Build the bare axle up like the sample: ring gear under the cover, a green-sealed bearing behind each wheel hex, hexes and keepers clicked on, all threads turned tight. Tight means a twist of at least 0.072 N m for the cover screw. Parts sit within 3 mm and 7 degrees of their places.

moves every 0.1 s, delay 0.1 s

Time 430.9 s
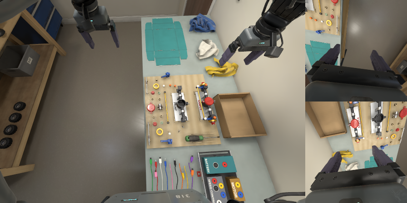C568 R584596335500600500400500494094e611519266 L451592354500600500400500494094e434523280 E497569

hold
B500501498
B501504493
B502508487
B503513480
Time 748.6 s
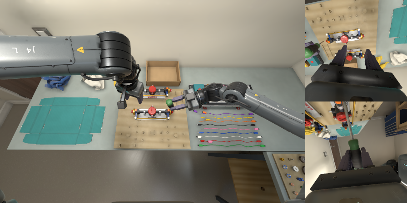C565 R523638310410539480522500402032e629584262 L478624313501600500406500535055e414531283 E500566

R521526510509476480500 L486541511501510500500
R521528510510476481500 L490534507501508500500
R520528512512476482500 L494521504500505500500
R520528513514476483500 L498508501
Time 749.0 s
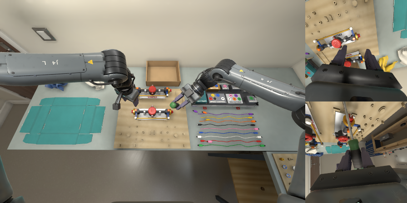C565 R534651315441568457559501419032e607569284 L471644318500600500413500550055e411543287 E500566

R519528513515476484500 L500501500
R518529513516476486500e465483516
R517530514518476488500e475492510
R516530515519477489500e484501506
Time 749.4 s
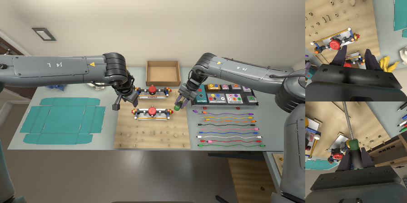C565 R542663321473588460584501446032e592562291 L471645318500600500414500550055e411543287 E500566

R514529514519477491500e494508503
R512529513520477493500e502514499 L500500500
R510528512519478494500e508515499
R508526510518479496500e509510498
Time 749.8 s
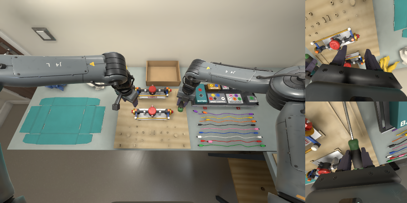C565 R548676327496598483598500479032e592566292 L471644318501600500414500550055e411542287 E500566

R505522508514484499500e507504498
R503519503508492500500e504506499
R501516501e501511500
R500515501e498513501
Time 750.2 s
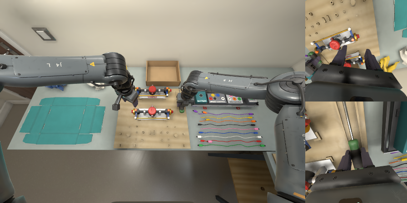C565 R550686330500600500600500498032e593571291 L471645318501600500414500550055e411543287 E500566

R500510501e499510500
R499505499
hold
hold
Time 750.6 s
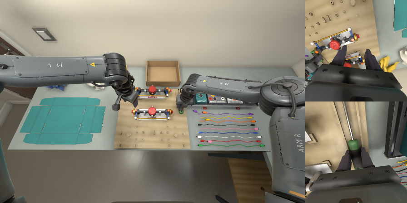C565 R550690330500600500600500498032e593574291 L471645318501600500414500550055e411543287 E500566

R500500500
R500500500500500500514
hold
hold
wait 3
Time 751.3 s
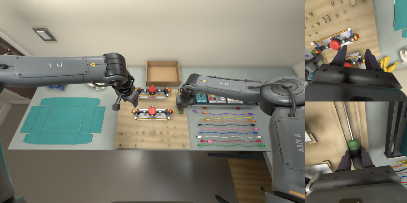C565 R550690330500600500600500498045e593574291 L471645318501600500414500550055e411543287 E500566

hold
hold
R500495500
R500485500
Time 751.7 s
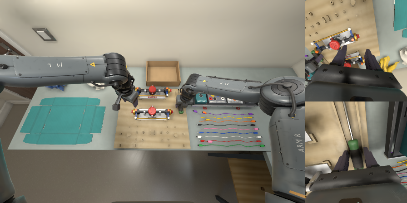C565 R550690330500600500600500498046e593574291 L471645318501600500414500550055e411543287 E500566

R499476499
R496472496
R491468490
R484463482
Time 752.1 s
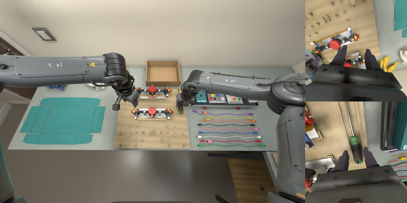C565 R549680329500600500600500498046e595568290 L471645318501600500414500550055e411543287 E500566

R479461477
R476461475
R475461476e496476498
R475461478e491475499
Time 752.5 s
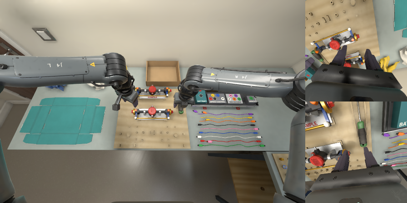C565 R539661319500600500600500498046e597556288 L471645318501600500414500550055e411543287 E500566

R479464483
R484469492
R491479498
R496491500
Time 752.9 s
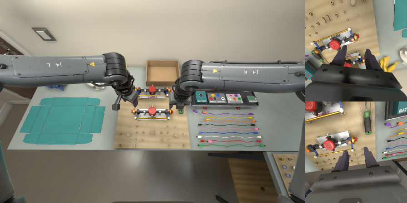C565 R531647313500600500600500498046e594549288 L471645318501600500414500550055e411543287 E500566

hold
hold
hold
hold
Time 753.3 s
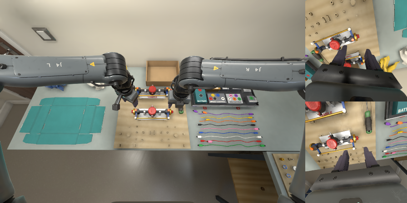C565 R530645313500600500600500498046e594548288 L471645318501600500414500550055e411543287 E500566

hold
hold
hold
hold
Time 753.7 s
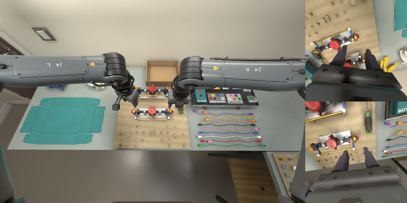C565 R530645313500600500600500498046e594548288 L471645318501600500414500550055e411543287 E500566

hold
hold
hold
hold
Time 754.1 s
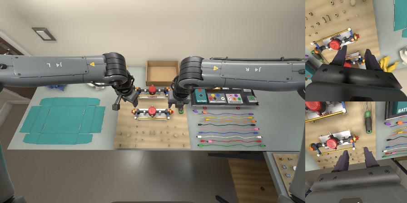C565 R530645313500600500600500498046e594548288 L471645318501600500414500550055e411543287 E500566

done
